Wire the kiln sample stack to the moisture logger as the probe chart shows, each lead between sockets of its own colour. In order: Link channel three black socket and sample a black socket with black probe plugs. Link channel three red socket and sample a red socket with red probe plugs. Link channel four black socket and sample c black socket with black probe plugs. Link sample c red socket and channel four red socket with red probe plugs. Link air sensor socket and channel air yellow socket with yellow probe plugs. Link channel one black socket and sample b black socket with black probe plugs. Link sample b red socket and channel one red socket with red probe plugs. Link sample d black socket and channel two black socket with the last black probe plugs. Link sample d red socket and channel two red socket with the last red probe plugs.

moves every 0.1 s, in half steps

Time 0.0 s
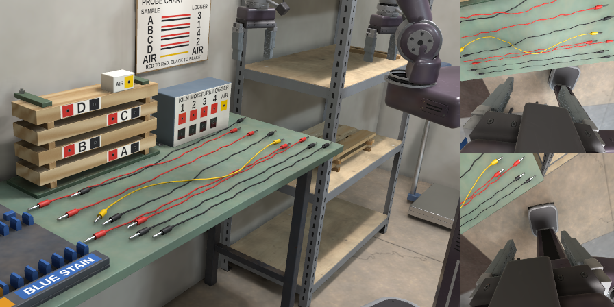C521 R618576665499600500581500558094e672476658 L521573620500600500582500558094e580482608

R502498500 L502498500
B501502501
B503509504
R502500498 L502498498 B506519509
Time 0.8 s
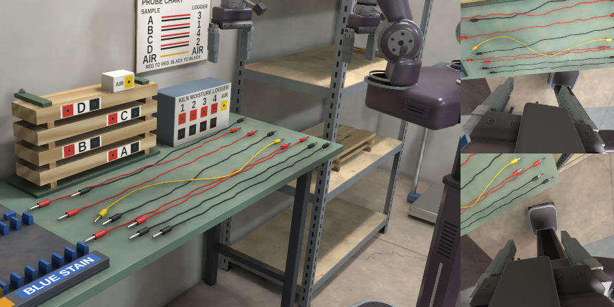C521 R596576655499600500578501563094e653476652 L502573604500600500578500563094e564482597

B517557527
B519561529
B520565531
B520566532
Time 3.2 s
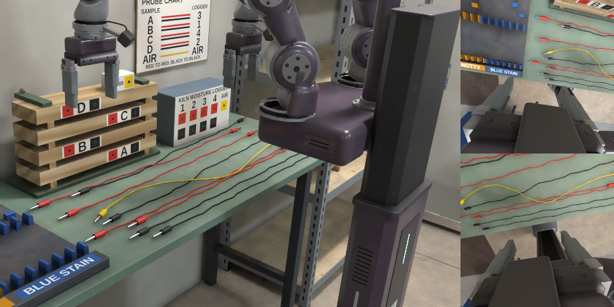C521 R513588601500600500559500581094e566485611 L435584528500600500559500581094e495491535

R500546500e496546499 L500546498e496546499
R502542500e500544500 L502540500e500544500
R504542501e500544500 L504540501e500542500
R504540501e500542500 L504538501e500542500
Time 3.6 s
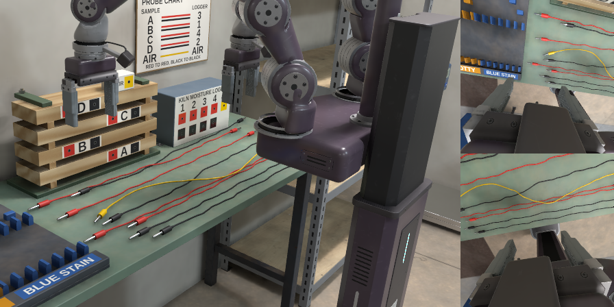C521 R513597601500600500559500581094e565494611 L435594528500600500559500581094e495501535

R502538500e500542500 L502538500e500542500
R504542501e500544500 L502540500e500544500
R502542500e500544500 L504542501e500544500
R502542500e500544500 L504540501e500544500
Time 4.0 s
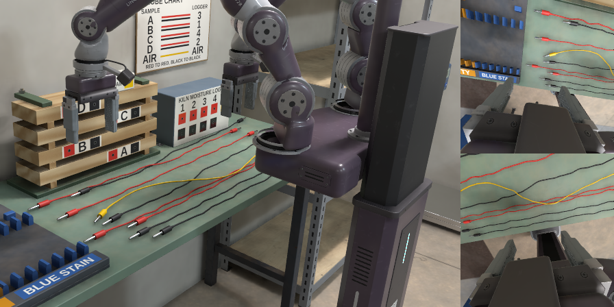C521 R513606601500600500559500581094e565504611 L435603527500600500559500581094e495510535

R504542501e500544500 L502540500e500544500
R504544501e500544500 L502542500e498546500
R502540500e500542500 L502540500e500544500
R502542500e498544500 L504542501e500544500
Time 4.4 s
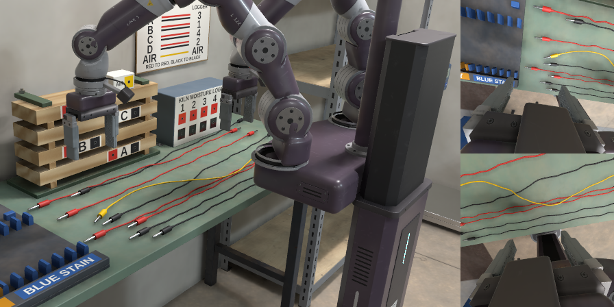C521 R513616601500600500559500581094e565513611 L435612527500600500559500581094e495519535

R502542500e500544500 L504542501e500544500
R502542500e500544500 L502540500e500544500
R502536500e502542500 L502536500e500542500
R504530501e506540501 L502530500e502540500
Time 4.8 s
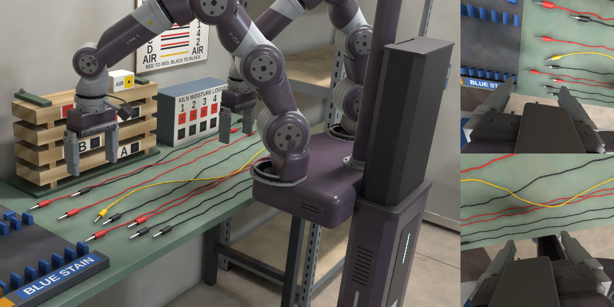C521 R513624601500600500559500581094e566522611 L435621527500600500559500581094e495528535

R504520501e506530501 L504520501e504530501
R502508500
hold
hold
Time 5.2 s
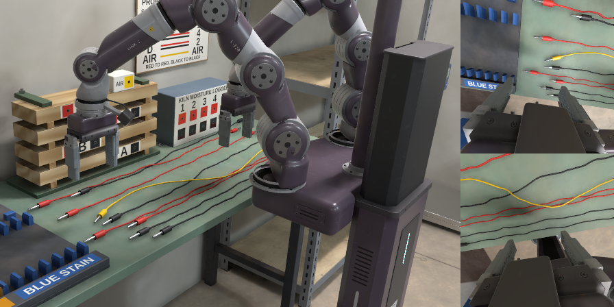C521 R513626601500600500559500581094e567526611 L435622528500600500559500581094e496532535

hold
hold
R516502520502506500460 L510502502500492502460
R532504541504514501460 L518506502499484504460
R552506566506524501460 L528508504498474508460
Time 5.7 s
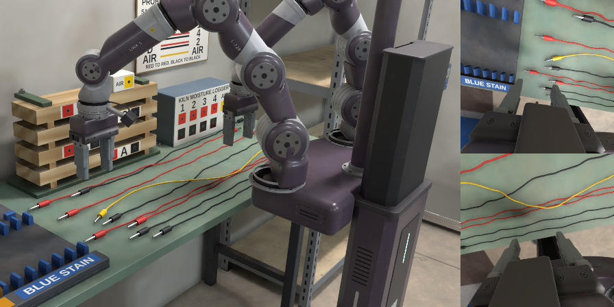C521 R515626603500600501561500579076e569525613 L436623528499600500556500583058e497531535

R563508580510532502463 L532510505498466510470
R566510585512536502500 L532510503498464510500
R563510582512538500500 L528512502498464510500
R560508576512538500500 L526510501498462510500
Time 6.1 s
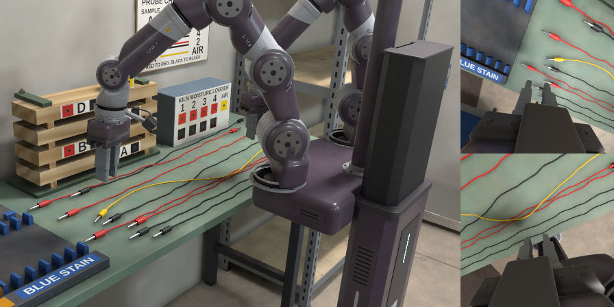C521 R528629622499600507580496560024e578523617 L443626528492600497532505595024e503528536

R556508573512538500500 L526510503498462510500
R554508573512538500500 L524508501498464510500
R555508571512540500500 L524510501500464510500
R553506568512540500500 L524508501500462510500
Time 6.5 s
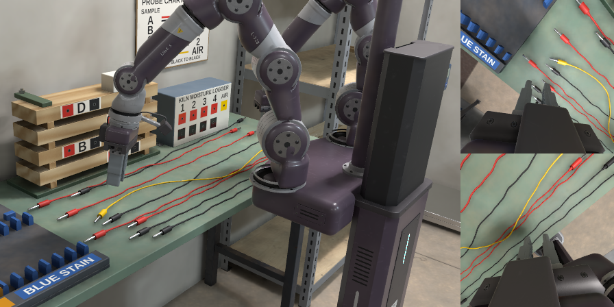C521 R538630635501599513592494539024e584522619 L447628528486599494508507599024e508526537

R551506568514538501500 L524510501498462510500
R551506568514538501500 L522510503498462510500
R551506568512538500500 L522510503498462510500
R552506566512538500500 L522510501498464510500
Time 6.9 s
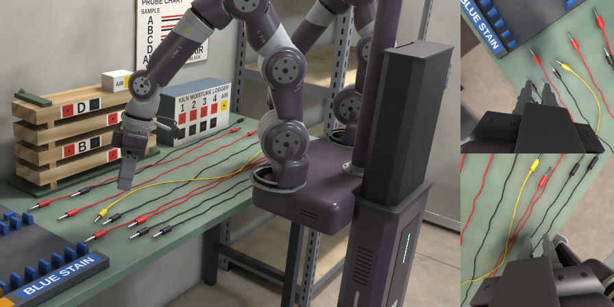C521 R550632651505598521599493508024e586523620 L452631528481597488476508597024e511525539

R554506566513540499500 L524512501498464510500
R553506568513540499500 L522512501498462510500
R555506571514538501500 L522512501498462510500
R556506573514538501500e491504525 L523514499498462510500
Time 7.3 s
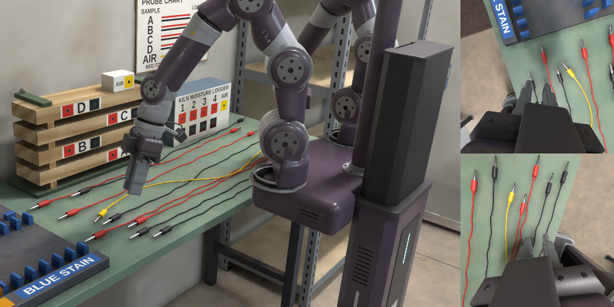C521 R561634665511596526598494479024e586524623 L457634528478596481450506587024e514526540

R558506573512538500500e488500536 L525516499498462510500
R561510578512538500500e490510541 L522520501498462510500e503506505
R561516580513538499500 L522522501500464510500
R556524573513532499500 L518526500500468508500
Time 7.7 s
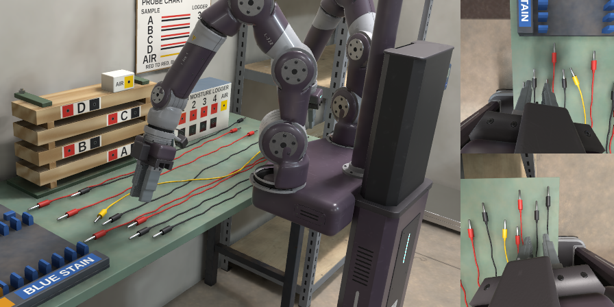C521 R572636679517595528590497456024e584525632 L461638528478594474431503572024e514528541

R545530558510524500500 L512524500498472508500
R528530534506516499500 L506524499499480506500
R511526515504508499500 L502520498500490502500
R504520503 L500516498
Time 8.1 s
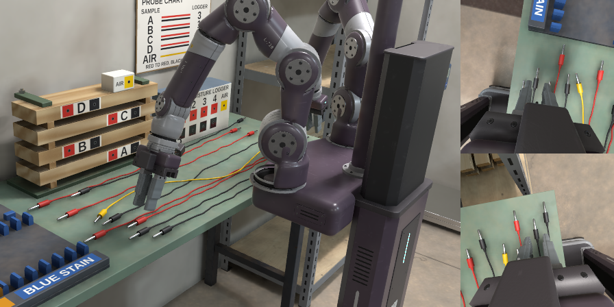C521 R580643690522593529581499442024e582530640 L463643528478593470419500559024e512532542

R500512500 L502510498
L502504500
hold
hold
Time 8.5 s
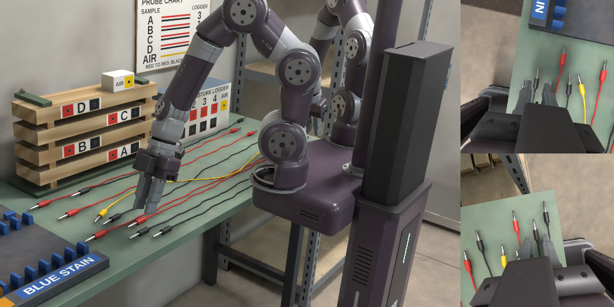C521 R580645690522593530582500442024e582532641 L463645528478593470419500559024e511533543

hold
R496510497 L505510505
R491522492502502500500 L510522512500498502500
R488530489 L511530517
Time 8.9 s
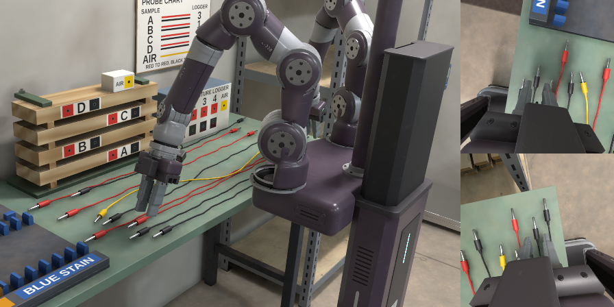C521 R579647689522593531581500442024e581533642 L464647530478593469419500558024e511534543

R489534492 L511534517
R496536497 L507538508
R501534504 L502536500
R505526507 L497528493
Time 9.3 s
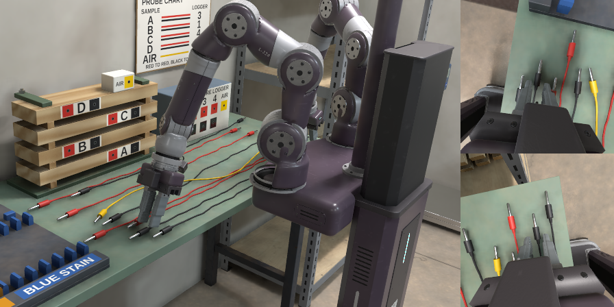C521 R578656689522593531581500441024e579539645 L465656531478593469418500558024e508540545

R507518508 L496518491
R507508506 L495510493
R505504505 L499504496
L498500498
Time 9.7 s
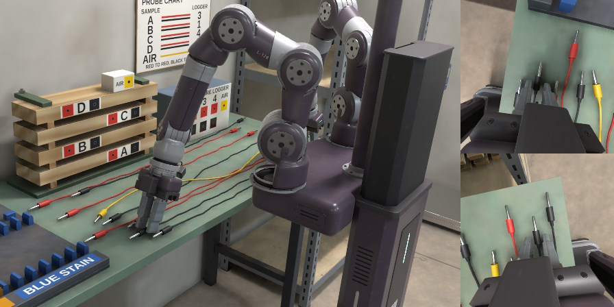C521 R579658690522593531581500441024e579541646 L464658530478593469418500558024e506542544

hold
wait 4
L502498498
hold
hold
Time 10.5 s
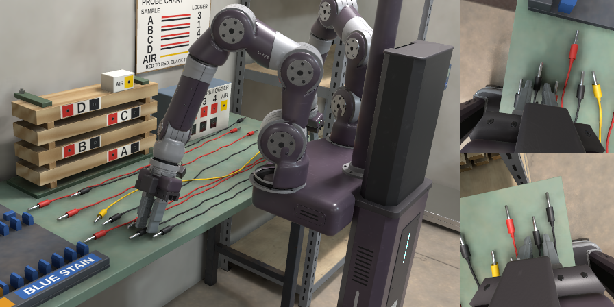C521 R579658690522593531581500441024e579542646 L464658530478593469418500558024e507542544

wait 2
R502502500 L498500498
L498502498
R502502502 L498502498
R502502502 L499502496
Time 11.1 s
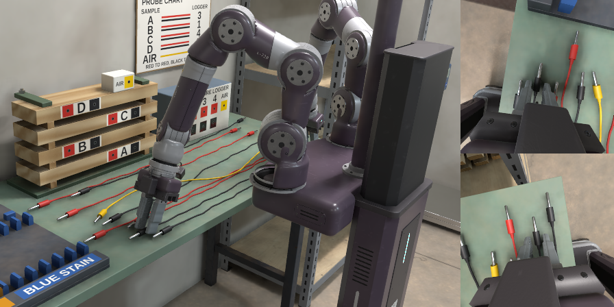C521 R579658691522593531581500441024e579542647 L463658530478593469418500558024e506543544

R504504503 L501502496
L500504498
R504504503 L500504498
hold
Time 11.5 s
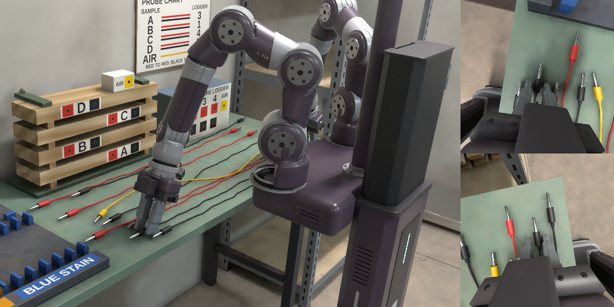C521 R579658691521593531581501441024e579542647 L463659529478593470419500558024e506543544

hold
R504502501
L500502498
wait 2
R504502503500502498476 L500502498500500500476
hold
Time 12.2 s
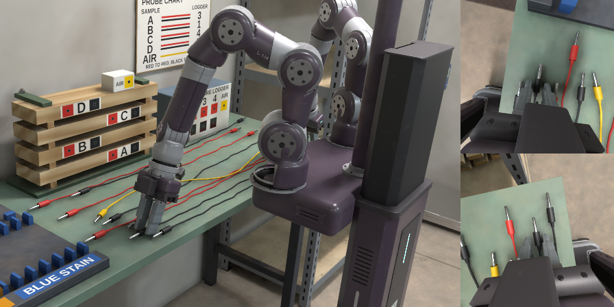C521 R579658691522593530581500441024e579542647 L463659529478593470419499558024e506543544

R502502502
hold
hold
hold
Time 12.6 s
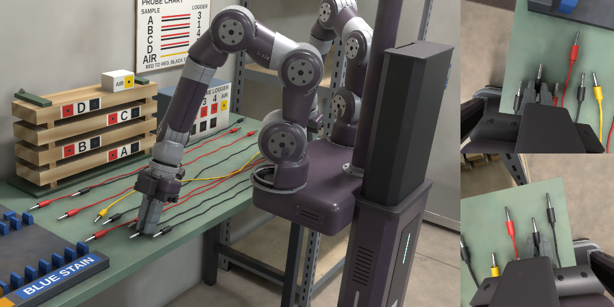C521 R579658691522593531581501441013e579542647 L463659529478593470419499558013e506543544

R500492500500498500500 L500492502
R498472500 L499472506500502500500
R479458502498490502500 L495456525502510498500
R453460500495476503500 L488458557505524497500
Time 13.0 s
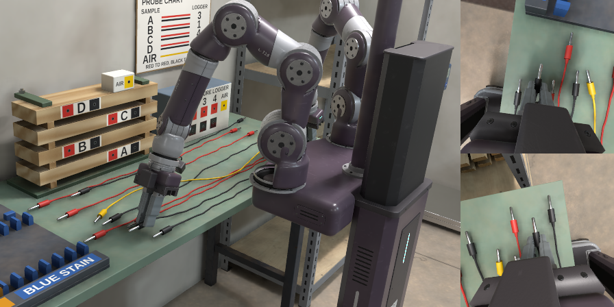C521 R577653691521593531583501444013e579538645 L463654532477593471420499560013e508539544

R434472501493466505500 L486472579505534495500
R431486500491464504500 L487484583506536493500
R435494499491462502500 L492492580508536493500
R437496497493462503500 L495496574508538493500
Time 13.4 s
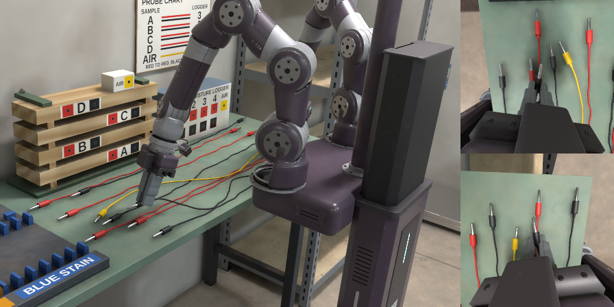C521 R563650691511595530594499466013e575534646 L460649548475595480438500578013e508535550

R440494496493462503500 L498496571506538493500
R444494494493462503500 L498494569503538495500
R446494493495462503500 L498496567503538495500
R446496493496462501500 L501496566503538496500
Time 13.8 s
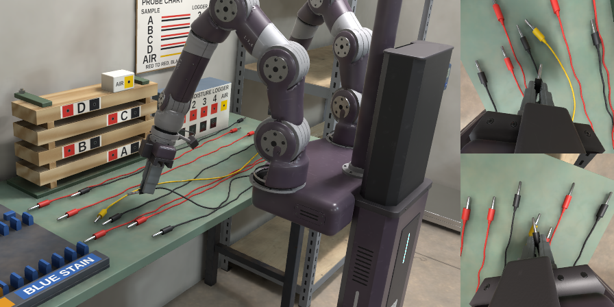C521 R551649690502596528600500493013e570533647 L460648563475596489461501592013e506533555

R446496493496462501500 L501496564503538496500
R448494493498462502500 L501494566502540498500
R448494493500462502500 L501494564502540500500
R449494491502462502500 L503494564502538500500
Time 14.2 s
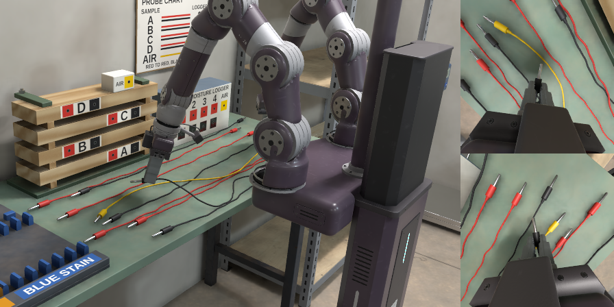C521 R541648689496597526599500517013e566532647 L459648575474596495485501599013e506533560

R449494491502462502500 L501496566502538502500
R446494493504462503500 L501496566502538502500
R446496493504462503500 L501496566501538504500
R444498493505462503500 L500494569503538507500
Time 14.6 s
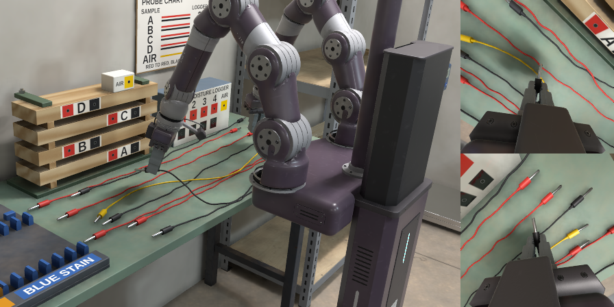C521 R530647688488596525590500543013e562533647 L460647589472596503512500599013e506533565

R442498494505464505500 L499496571503538507500
R440500492505464505500 L499496573503538507500
R436504493505462505500 L496498579505538507500
R430510494507462508500 L493502584505538507500
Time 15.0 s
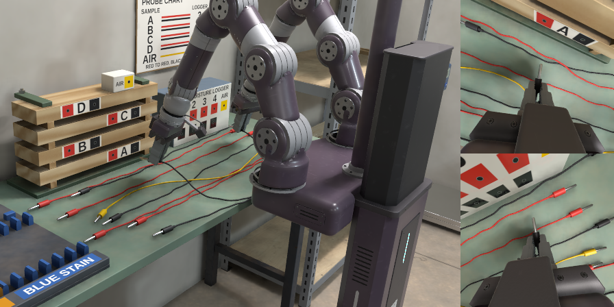C521 R515647686478595524573499569013e557535647 L459646606469594513542501591013e506535571

R436514495505468507500 L490506578505532505500
R450516494503476505500 L487510563505524505500
R466512497503486505500 L487508542505514503500
R477504501 L487502524504506503500
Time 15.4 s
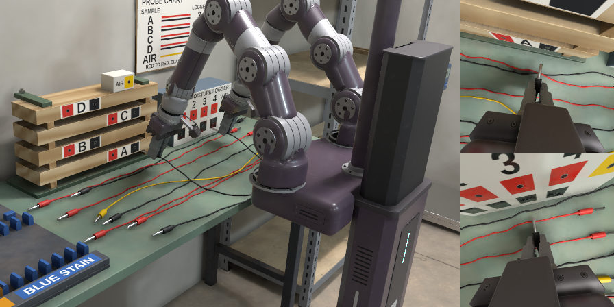C521 R504650686470593522559499581013e552539649 L456648620470593521557500582013e503539577

R487498503500498502500 L490498510
R493496505 L493498505
R497498504 L496498501500500500500
hold
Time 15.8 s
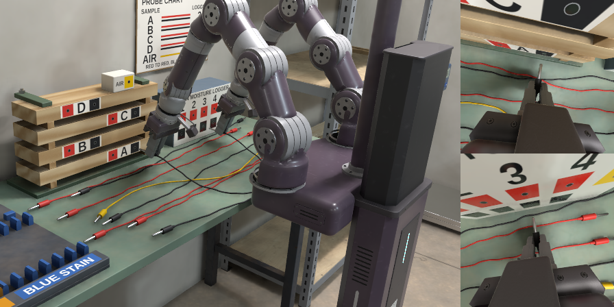C521 R502650687470593522558500581013e551540650 L455648622469593522558500581013e502540578

hold
hold
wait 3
R503496496
hold
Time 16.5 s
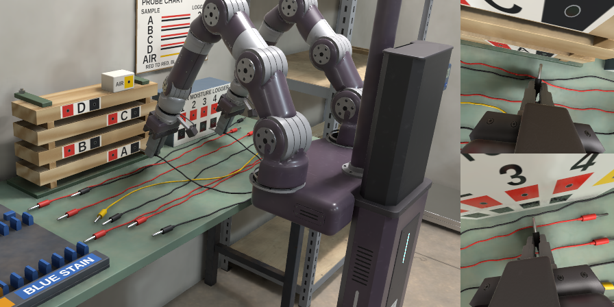C521 R502650687469593522558500581013e551540650 L454648622469593522558500581013e502540578

hold
hold
R495498503 L497500504
R490498508 L494500509500502500500
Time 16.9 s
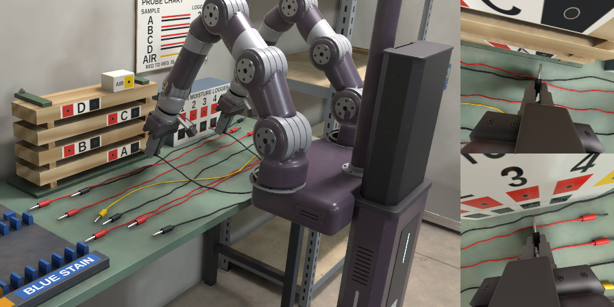C521 R501650687469593522558500581013e551540650 L454648622469593522558500581013e501540578

R486498509 L489500512
R486498509 L487498512
R486498509502500500500 L488498508
R488498508 L489498506
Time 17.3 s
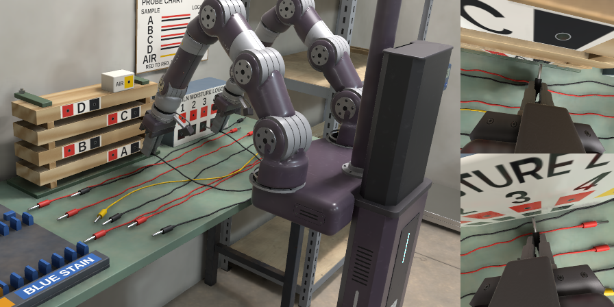C521 R498650689470593522558500581013e550542651 L451648625470593522559500581013e500542579

R488498508 L488498508
R486496509 L486498509
R483498513 L483498511
R481498514 L481498512
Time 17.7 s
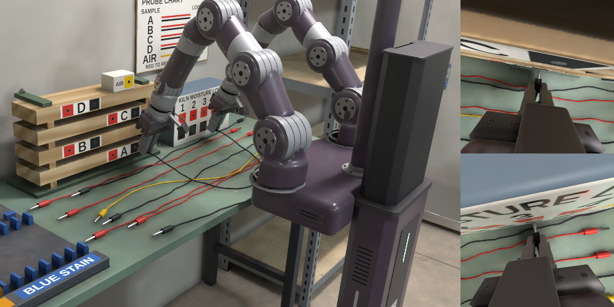C521 R495650692470593522558500581013e548543651 L448648627470593522559500581013e498543580

R481498514 L479498514
R476498517 L476498517
R476498517 L474498517
R474498519 L471498521
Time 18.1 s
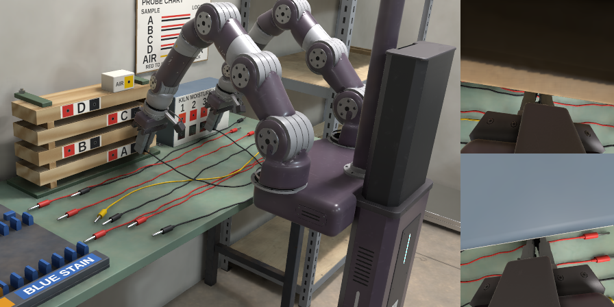C521 R492650693471593521558500581013e546546653 L445648629471593521559500581013e496546582

R471498521 L474498517
L481498512
R492498507 L488498508
R498498502 L493498505
